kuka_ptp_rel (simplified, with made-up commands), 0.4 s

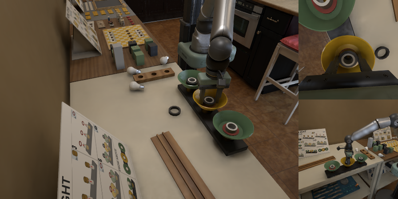R joints 21 36 -8 88 6 56 164, 553 -263 898, 1 0 -100, -26 -97 0, 51. Torso joints 454. Base. Camera 1055 -657 1424, -73 21 -65, 30 95 -3

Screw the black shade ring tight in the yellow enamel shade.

PTP_REL {A1 0.04, A2 0.09, A3 0.12, A4 -0.09, A5 -0.18, A6 0.07, A7 -0.27}
GRIP(66.5)
